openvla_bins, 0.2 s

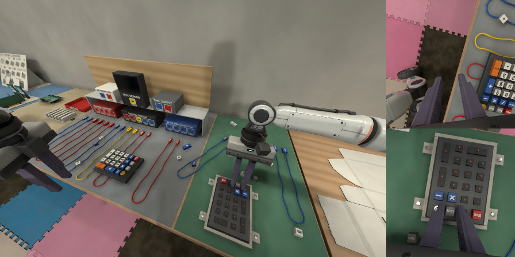R 158 193 451, -9 91 40, -94 -21 25, 22. L -380 150 368, 0 78 63, -6 -63 77, 29. Base. Head -8 39. Camera 475, 0 -78 -63

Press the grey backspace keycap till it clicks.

128 118 120 128 128 128 44 128 128 128 128 128 128 58 128 128 128 128 128
